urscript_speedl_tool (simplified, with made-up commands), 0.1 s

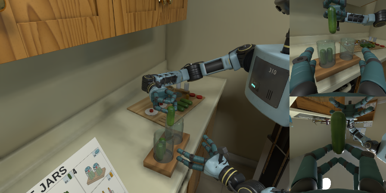R 86 349 595, 36 4 -93, 93 -1 36, 23, tips 18 -18 131, 19 22 131, -19 7 127, -19 -6 127. L 168 486 508, -54 0 84, 84 0 54, 112, tips 19 66 131, 19 -66 131, -19 -66 131, -19 66 131. Base. Camera 622, -1 46 89, 100 3 0

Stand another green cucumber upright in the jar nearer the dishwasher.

right: speedl(in_tool([0.066, -0.015, 0.017, -0.01, -0.01, -0.04]), a=5)
right: rq_move(237)
right: set_thumb([0.000, 0.000, 0.000])
right: set_index([0.000, 0.000, 0.000])
right: set_middle([0.000, 0.000, 0.000])
right: set_ring([0.000, 0.000, 0.000])
left: speedl(in_tool([0.000, 0.000, 0.000, 0.00, 0.00, 0.00]), a=5)
left: rq_move(0)
left: set_thumb([0.000, 0.000, 0.000])
left: set_index([0.000, 0.000, 0.000])
left: set_middle([0.000, 0.000, 0.000])
left: set_ring([0.000, 0.000, 0.000])
set_base([0.000, 0.000, 0.00])
